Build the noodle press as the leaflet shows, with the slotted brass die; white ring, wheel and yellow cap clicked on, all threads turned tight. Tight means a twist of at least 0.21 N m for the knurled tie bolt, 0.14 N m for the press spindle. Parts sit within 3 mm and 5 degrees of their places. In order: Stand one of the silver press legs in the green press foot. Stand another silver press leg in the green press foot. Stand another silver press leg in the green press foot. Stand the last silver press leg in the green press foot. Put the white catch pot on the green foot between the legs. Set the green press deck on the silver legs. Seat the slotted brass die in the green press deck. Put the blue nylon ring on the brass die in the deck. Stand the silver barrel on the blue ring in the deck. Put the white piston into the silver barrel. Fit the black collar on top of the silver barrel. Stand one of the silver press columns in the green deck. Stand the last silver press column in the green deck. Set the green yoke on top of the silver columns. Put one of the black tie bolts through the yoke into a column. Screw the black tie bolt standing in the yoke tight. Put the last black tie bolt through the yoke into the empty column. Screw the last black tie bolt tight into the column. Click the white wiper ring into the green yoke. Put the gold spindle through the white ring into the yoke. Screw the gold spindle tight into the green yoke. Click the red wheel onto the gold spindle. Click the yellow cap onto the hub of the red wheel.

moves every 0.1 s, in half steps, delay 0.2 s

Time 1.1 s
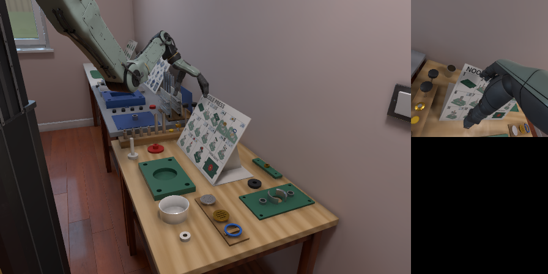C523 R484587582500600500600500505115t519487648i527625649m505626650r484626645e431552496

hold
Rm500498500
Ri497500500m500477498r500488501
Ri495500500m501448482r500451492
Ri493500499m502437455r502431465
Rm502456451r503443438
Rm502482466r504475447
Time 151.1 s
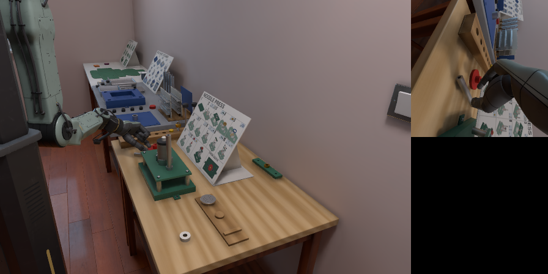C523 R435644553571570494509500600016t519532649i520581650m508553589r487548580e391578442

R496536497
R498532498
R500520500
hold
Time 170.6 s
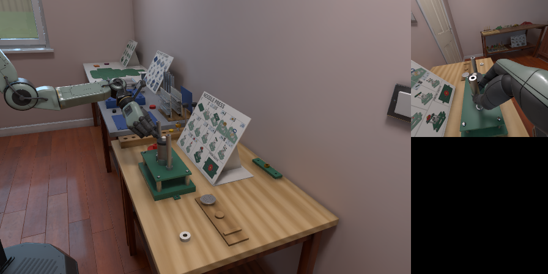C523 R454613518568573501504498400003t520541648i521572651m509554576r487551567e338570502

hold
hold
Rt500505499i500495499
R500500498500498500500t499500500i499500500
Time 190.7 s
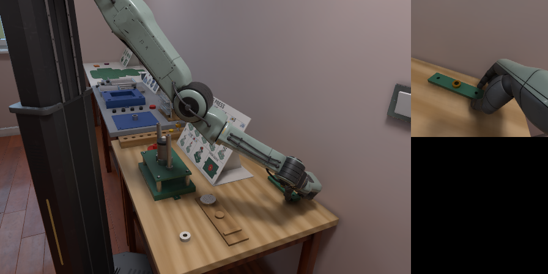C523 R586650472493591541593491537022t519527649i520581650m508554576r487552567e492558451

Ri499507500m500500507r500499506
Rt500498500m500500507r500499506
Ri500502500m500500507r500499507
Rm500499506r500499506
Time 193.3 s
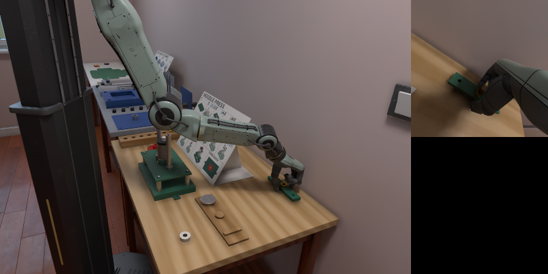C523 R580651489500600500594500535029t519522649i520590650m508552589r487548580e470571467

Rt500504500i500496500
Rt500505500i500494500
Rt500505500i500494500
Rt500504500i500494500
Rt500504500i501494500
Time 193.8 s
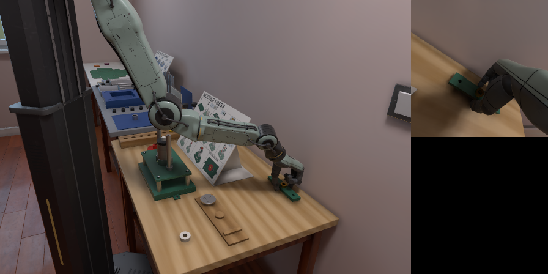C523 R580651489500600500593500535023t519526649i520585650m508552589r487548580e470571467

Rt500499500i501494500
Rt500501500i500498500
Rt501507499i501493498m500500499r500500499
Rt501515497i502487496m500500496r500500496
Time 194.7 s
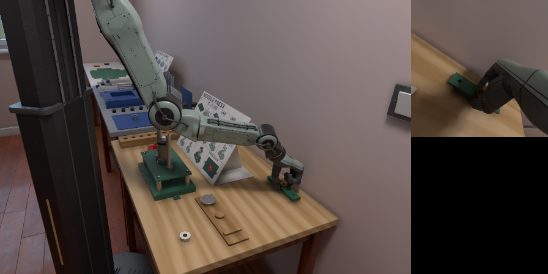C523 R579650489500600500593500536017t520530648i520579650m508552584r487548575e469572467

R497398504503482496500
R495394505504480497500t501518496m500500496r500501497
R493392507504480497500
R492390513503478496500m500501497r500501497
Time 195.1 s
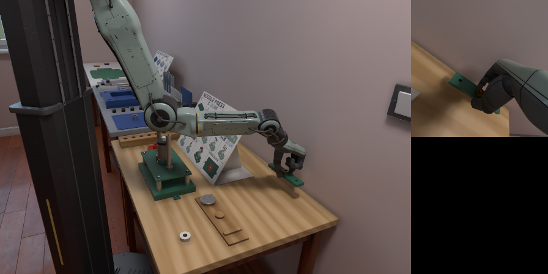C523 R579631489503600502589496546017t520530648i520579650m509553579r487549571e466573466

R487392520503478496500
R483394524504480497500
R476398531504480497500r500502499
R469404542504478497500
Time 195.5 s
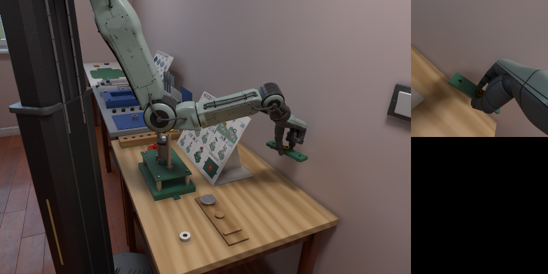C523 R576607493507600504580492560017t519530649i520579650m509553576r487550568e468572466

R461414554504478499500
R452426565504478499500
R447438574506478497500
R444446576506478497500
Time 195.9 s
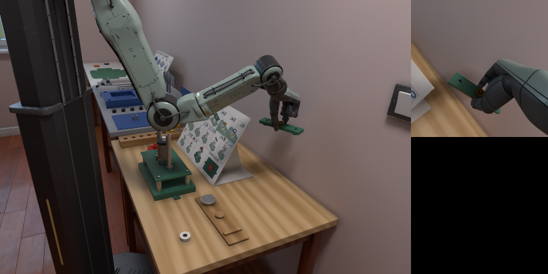C523 R569588503509599508569488571017t519530649i520579650m509554576r487552567e469572468

R442452578506480499500
R440456583506480499500
R441464585506478497500
R439474585506478497500
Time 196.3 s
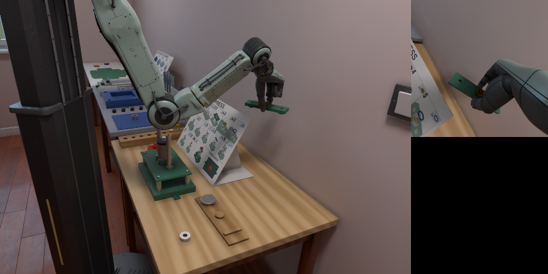C523 R557576520510599513557484581017t519530649i520579650m509554576r487552567e467572472

R438486583506480499500
R442498578506480499500
R454512561506484499500
R473524536504488499500
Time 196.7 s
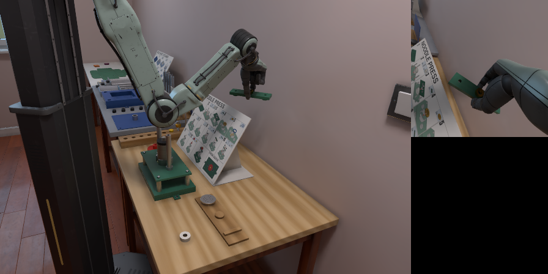C523 R543572539509598517543480588017t519530649i520579650m509554576r487552567e464573477

R488524516504492501500
hold
hold
hold
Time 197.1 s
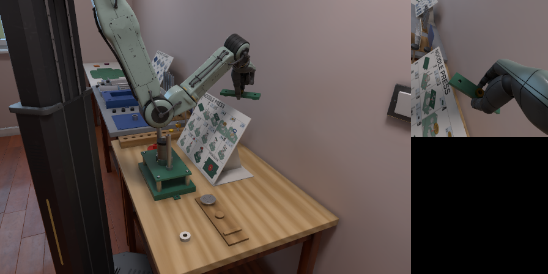C523 R538576546508598520536478591017t519530649i520579650m509554576r487552567e461574477

hold
B499500499
B495500495
B488500488
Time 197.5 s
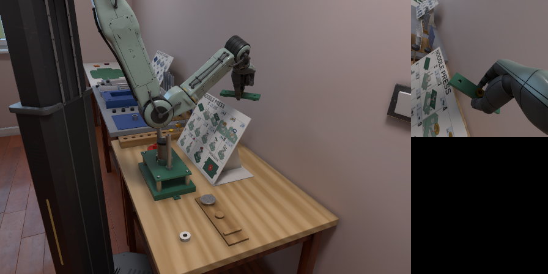C523 R538576546508597521536478591017t519530649i520579650m509554576r487552567e461574477

B482500482
R494496501500500498500 B477500477
R496498499 B471501471
R500498498 B465501465
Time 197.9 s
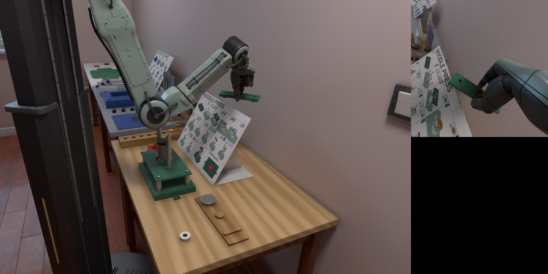C523 R536576542508597521540478589017t519530649i520579650m509554576r487552567e454574476

B461501462
B456502457
B452502452
B448502450
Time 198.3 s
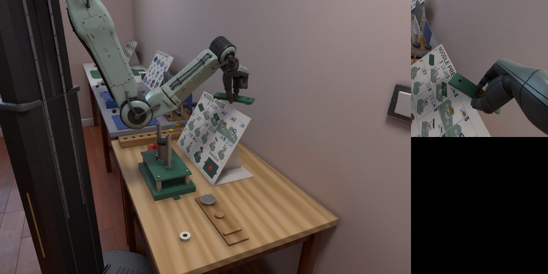C523 R528576531511597519549478584017t519530649i520579650m509554576r487552567e438574474

R498498500 B444503446
B441503442
R498498500 B440503441
B438504439
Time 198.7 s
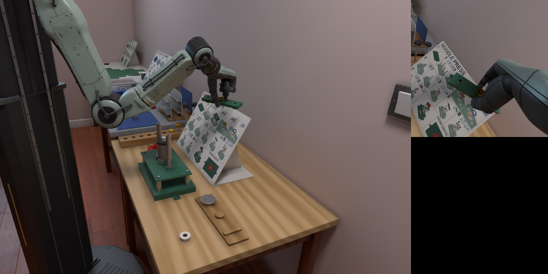C523 R513576517514597517562478575017t519530649i520579650m509554576r487552567e415574476

B436504437
B435504438
B436504438
B437504438
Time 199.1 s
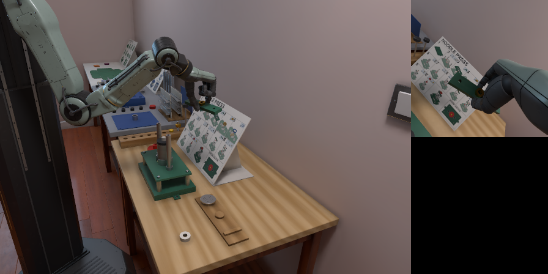C523 R494576504517597514575478562017t519530649i520579650m509554576r487552567e389574482

B438504440
B439504442
B441504444
B444503446
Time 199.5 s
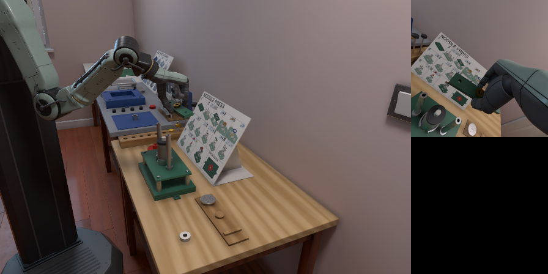C523 R472576494520597511586477546017t519530649i520579650m509554576r487552567e365574493

B447503450
B451503453
B456502457
B460502462
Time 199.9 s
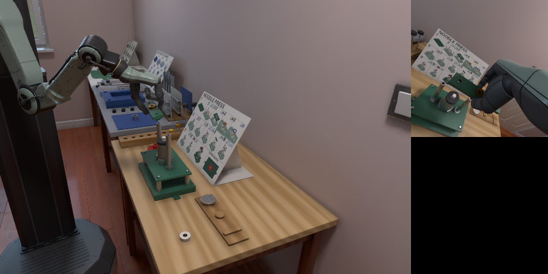C523 R452576490521597507592477531017t519530649i520579650m509554576r487552567e347574506

B465502466
B470502472
R502500500t503519495 B476501478
R502500500 B482501484
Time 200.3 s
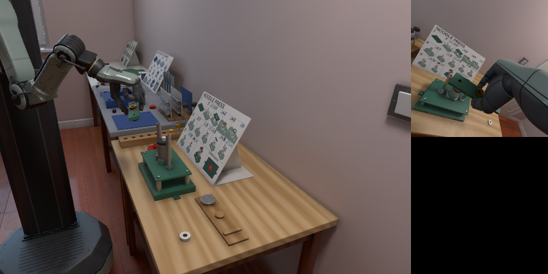C523 R437576489522597505595477520017t519530649i520579650m509554576r487552567e336574516

R502500500 B488501489
B493501494
hold
hold
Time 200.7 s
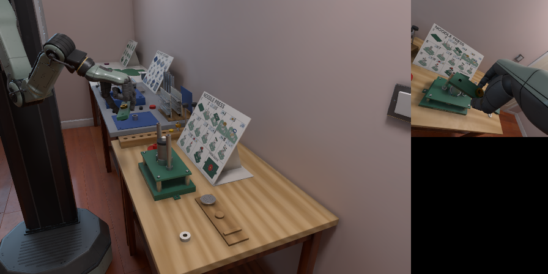C523 R432576490522597504596478516017t520530649i520579650m509554576r487552567e332574521

hold
hold
hold
hold
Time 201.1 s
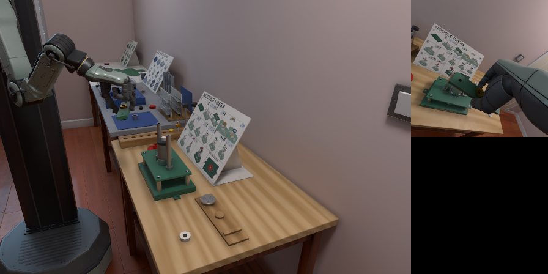C523 R432576490522597504596478516017t520530649i520579650m509554576r487552567e332574521

hold
hold
R513504506500496500500t501518496 B500500500
R528510514500492498500
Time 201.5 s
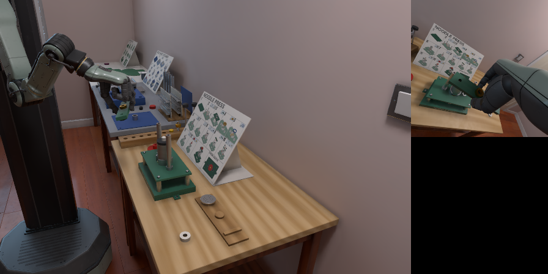C523 R432576490522597504596478515017t520530649i520579650m509554576r487552567e332574521

R548518524501488496500
R561526530501486496500
R571528533501484496500
R575530534501482494500
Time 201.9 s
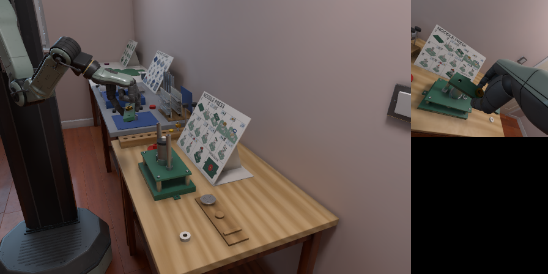C523 R439580493523597506595476522018t520529649i520579650m509554576r487552567e337573520

R573532535501482494500
R567534533503482494500
R546538524501486494500
R524538513501492496500
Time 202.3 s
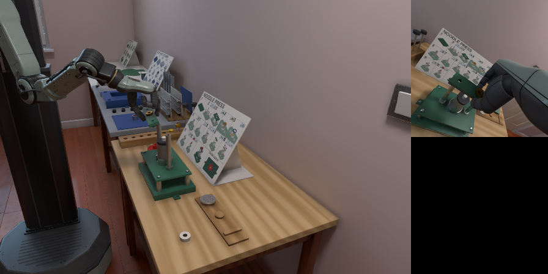C523 R456587501525596510590473534018t520529649i520579650m509554576r487552567e346569518

R508526503
R500512500
R498504500500500498500
hold
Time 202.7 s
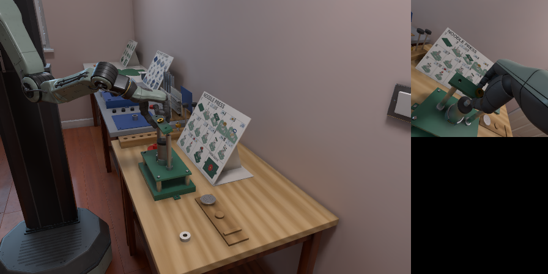C523 R461594503526596513587471539018t520529649i520579650m509554576r487552567e347568518

hold
hold
R498502498
R497508496500500498500
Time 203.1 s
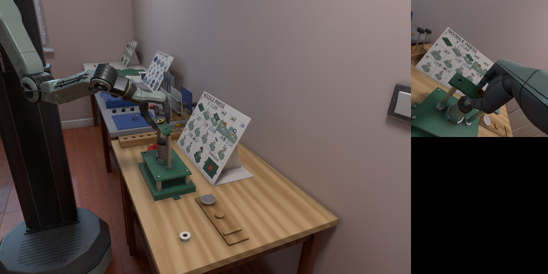C523 R461595504527596512587471539018t520529649i520579650m509554576r487552567e347568518

R500508498
R502504500
R504500501498500502500
R509498505497500504500
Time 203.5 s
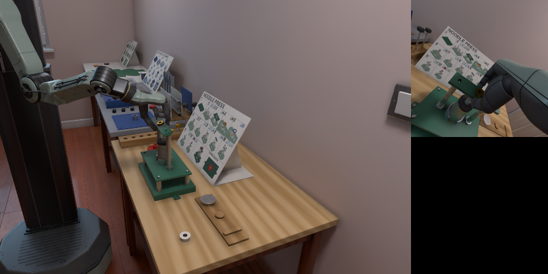C523 R461596503528595512587470539018t520529649i520579650m509554576r487552567e346569518

R509498507492500515500
R509498505487500526500
R510500503486500530500
R509502505488500528500
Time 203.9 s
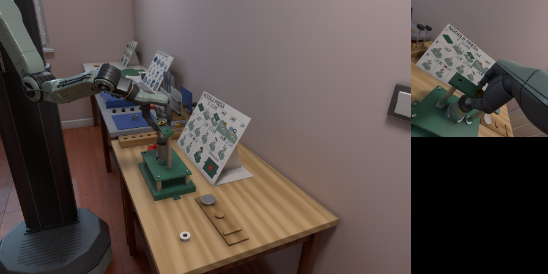C523 R462596504519598508589479540018t520529649i520579650m509554576r487552567e352566518

R504502501490500519500
R500502500495500509500
R498500500499500504500
R498498500
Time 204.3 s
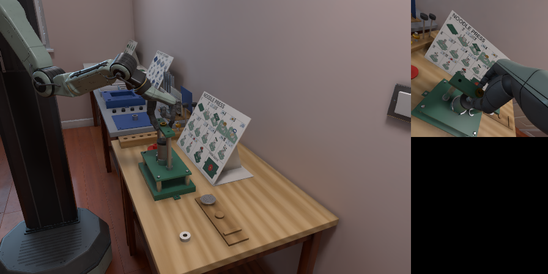C523 R463598504502600500591498541018t520529649i520579650m509554576r487552567e359562518

hold
hold
R500500500t500514497i502487497
R500500500500498500500t500505499i501495499
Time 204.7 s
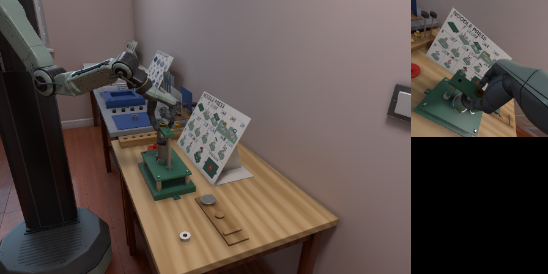C523 R463598504501600500591499541018t520529649i520579650m509554576r487552567e360562518

R500498500t500499500i500501500
R500494500500502500500
R500478500t500499500
R501462506500504500500i500500499
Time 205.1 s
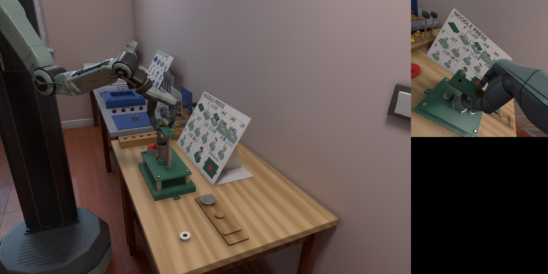C523 R463598504500600500591499542020t520528649i520581650m509554576r487552567e360562518

R503452526500510500500t500497500i499503500
R505452550500516500500t500494500i499508500m500499506r500498505
R508464576500520500500t500496500m500499507r500498506
R511482595500522500500m500500507r500499506
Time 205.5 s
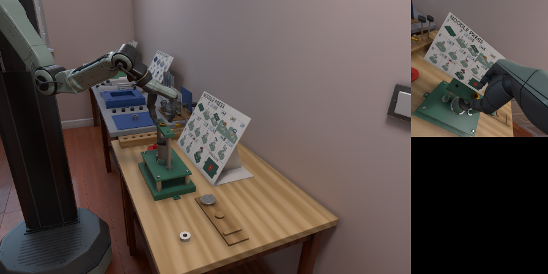C523 R464589508501600500593499536023t520526649i520582650m509553576r487552567e361562520

R512498605500522500500i500502500m499500507r500499506
R512506605500522500500m499500506r500499506
R512510603500524500500t500501500m500499504r500498504
R512514603500524500500m500500502r500499502
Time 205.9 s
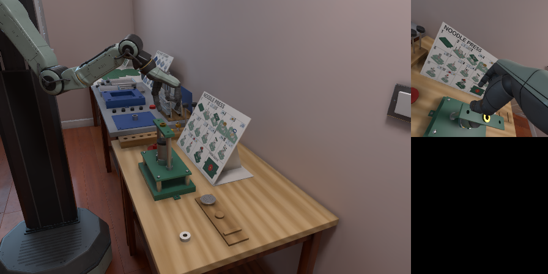C523 R466586529501600500598499520028t520523649i519589650m508552586r487550576e360564532

R510516606500522500500
R512514605500522500500m500501501
R512514603500522500500
R512514603500522500500
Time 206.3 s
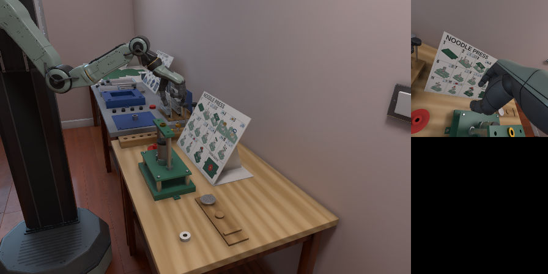C523 R469589552500600500600500502028t520524649i519589650m508552589r487548579e360564543

R512514605500524498500
R512512605500524498500
R512514603500522500500
R512514603500522500500
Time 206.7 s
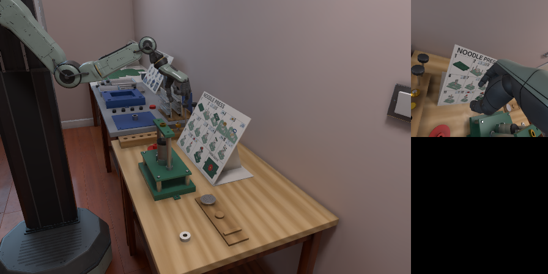C523 R472592575500600500599500483028t520524649i519589650m508552589r487548579e363560555

R512514603500522500500
R512514601502522498500
R511518593502520498500
R509520582500518500500
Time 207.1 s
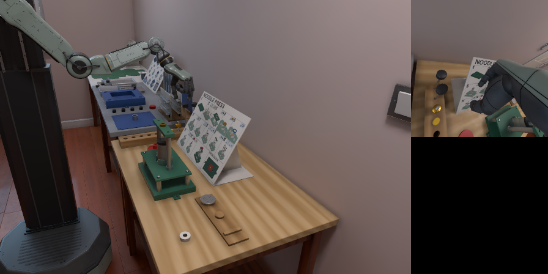C523 R475596598499600500594500467028t520524649i519589650m508553589r487548579e370551569

R506522558500514500500
R502528532500508498500
R500524512
R501512504502502500500
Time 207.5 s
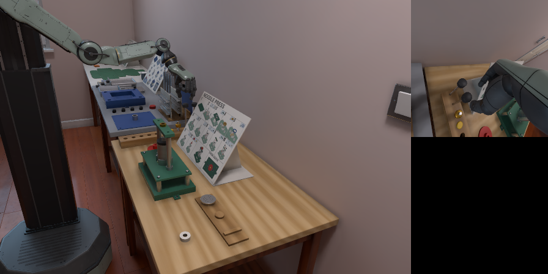C523 R477601614499600500589500455028t520524649i519589650m508553589r487548579e375542579

R500506500
hold
hold
hold
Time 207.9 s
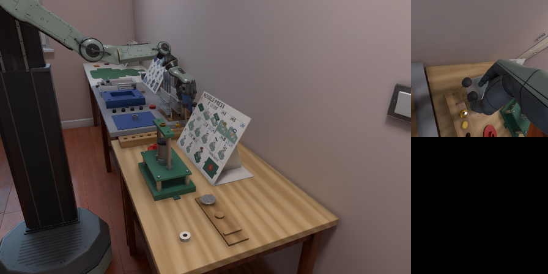C523 R477604615500600500589500454028t520524649i519589650m508553589r487548579e375541580

R497514496500498498500
R497528494
R497534496
R500530500
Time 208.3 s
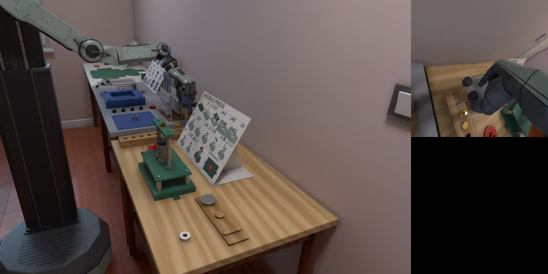C523 R477607614500600500589500455028t520524649i519589650m508553589r487548579e374542579

R500518500
R500506500
hold
hold
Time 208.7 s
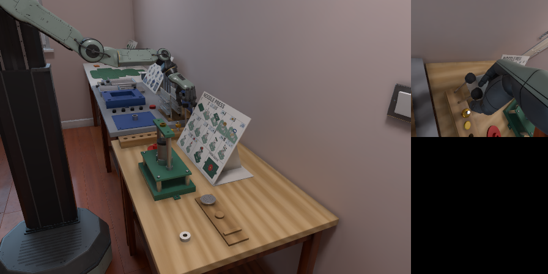C523 R477611614500600500589500455028t520524649i519589650m508553589r487548579e375541580

Rt500502500i500498500
Rt500505500i500495500
Ri500495500
Rt499505500i500495500
Rt500504500i501495500
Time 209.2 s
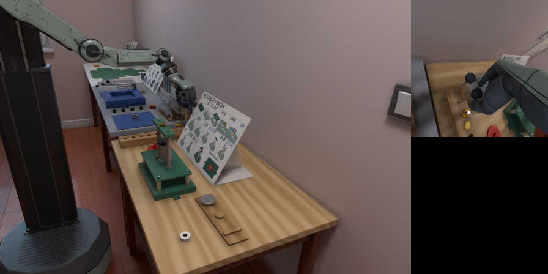C523 R477611614501600500589499455023t520527649i520586650m508553589r487548579e375541580

Rt500504500i501494500
Rt500504500i501495500
Rt500505500i500495500
Rt500503499i500496499
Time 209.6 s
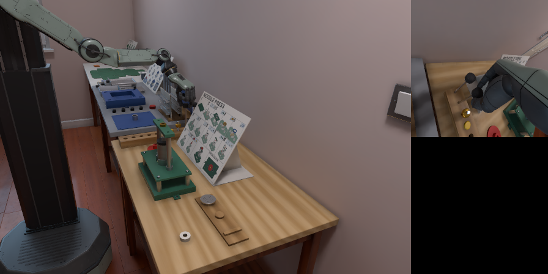C523 R477611614501600500589499455016t520532649i521580650m508553590r487548579e375541580

Rt501508498i501491498m500500497r500500498
Rt501513496i502486496m500499496r500500496
Rt501514496m500500496
R500496500t501515496i502485496m500500496r500500497
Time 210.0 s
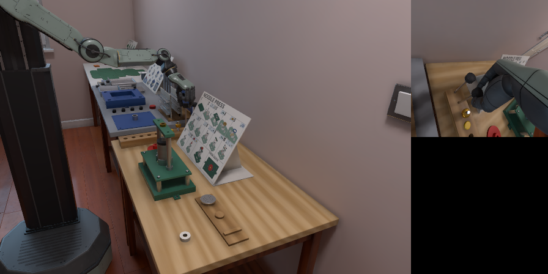C523 R477611614501600500589499455014t520533649i521578650m508553588r487548578e375541580

R500478500m500500496r500500497
R500456500m500500496r500500497
R499432496m500500496r500501497
R499412490500498500500m500500496r500501497
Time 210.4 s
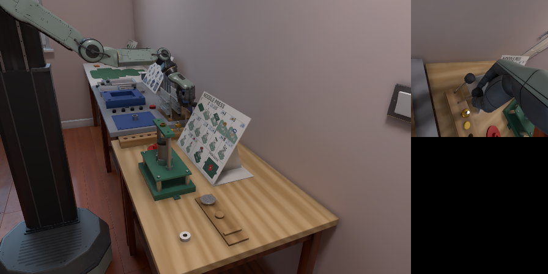C523 R477608614501600500589499455013t520533648i520578650m508552583r487548573e374542579

R499402480500496502500
R498402468498496502500m500501497r500501497
R497408450498496502500
R497418434
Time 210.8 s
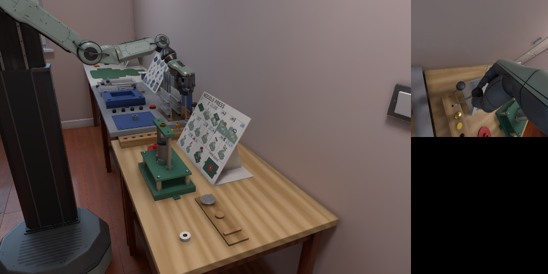C523 R477589611501600500590499456013t520533648i520578650m508553578r487549570e374544577

R495430420498498502500m500501499r499502499
R494442412498496502500
R495458404
R497466400498496500500
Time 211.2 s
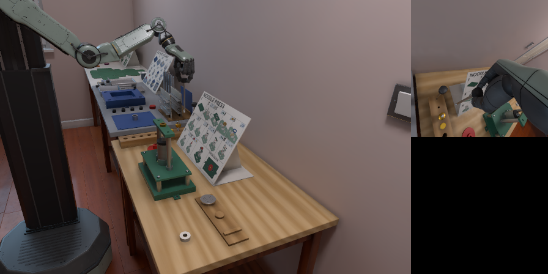C523 R476572596500600499591499458014t520533648i520578650m508554576r486551568e374548569

R494472398
R494474396500498502500
R494476396500496502500
R494474396498496500500
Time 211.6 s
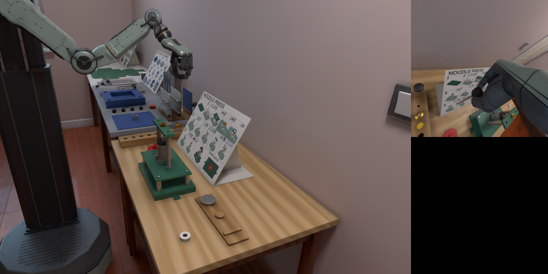C523 R475565577501600499592499461014t520533648i520578650m508554576r486552567e374551561

R494474398498496500500
R494476398
R494476398498498502500
R494474398498496502500
